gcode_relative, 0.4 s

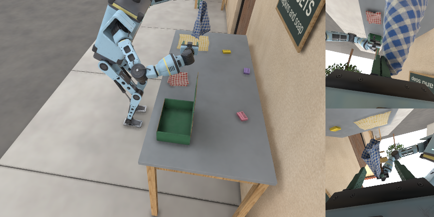R 534 -207 243, 2 100 -8, -100 2 0, 81. L 568 9 408, -1 -82 -57, 100 0 -1, 2. Base. Camera 554 -1558 973, -11 69 -71, 99 15 0

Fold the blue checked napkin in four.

T2 G91 G1 X0.0 Y0.0 Z0.0 A0.0 B0.0 C0.0 S5.6
